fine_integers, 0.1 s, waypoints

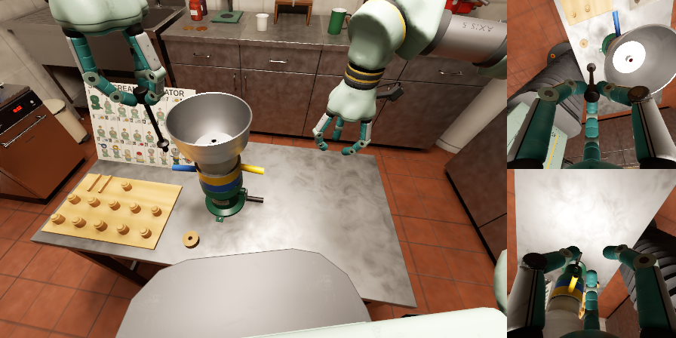R 441 -234 1071, 0 -1 -100, -92 40 0, 38, tips 0 -27 146, 23 13 146, -23 13 146. L 406 129 1239, 0 0 -100, 100 -3 0, 15, tips 0 16 145, 13 -8 146, -14 -7 145. Base. Head -6 50. Camera 102 -8 1411, 64 -7 -77, -10 -99 0
44064,-23436,107062,17131,-26273,66,3784,0,-2705,14629,2336,1332,14638,-2324,1340,14634,40583,12876,123920,22547,21871,-64,1517,0,1572,14509,1301,-759,14555,-1414,-741,14550,0,0,0,-1027,8736

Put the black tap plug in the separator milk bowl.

44091,-23453,107059,17131,-26276,48,3806,0,-2713,14627,2281,1345,14631,-2349,1365,14644,45577,9098,126014,22513,21913,-14,61,0,-283,13478,-1075,607,12905,1004,607,12896,-2,1,2,-987,8736
